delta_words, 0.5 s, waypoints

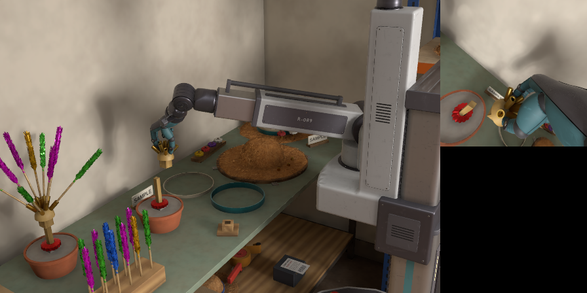R -222 675 1573, 5 100 8, -79 -1 61, 34, tips 15 20 122, 23 68 122, 7 70 123, -8 29 64, -17 31 56. Base. Camera 1696, -2 40 92, 100 5 0

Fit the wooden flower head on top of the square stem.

R left 17 up 2 near 36 tipaway 3 tipright 3 close 14t501509498i500496500m499497499r500500499l501500501 B500500500
